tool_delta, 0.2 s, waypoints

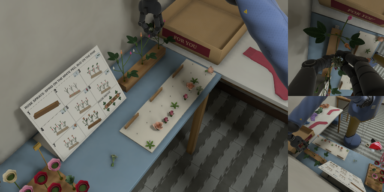R 34 990 1177, 7 99 -14, 89 -13 -43, 0, tips 0 -10 176, 15 9 178, -15 4 177. Base. Camera 1183, 0 78 62, 100 0 0

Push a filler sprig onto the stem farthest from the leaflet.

R502500503495497500501t500504499i500496499m500497499 B500500500
